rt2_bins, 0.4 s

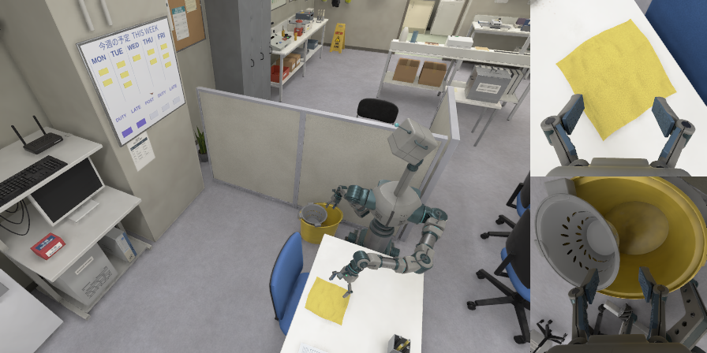R -283 -416 371, 19 -29 -94, -51 79 -34, 60. L 670 -168 803, 41 -30 -86, -57 -82 2, 96. Base. Camera 1462 -186 2197, -67 -34 -66, -44 90 -1

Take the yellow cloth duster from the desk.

0 129 122 111 128 128 133 96 132 126 118 128 128 128 0 128 128 128
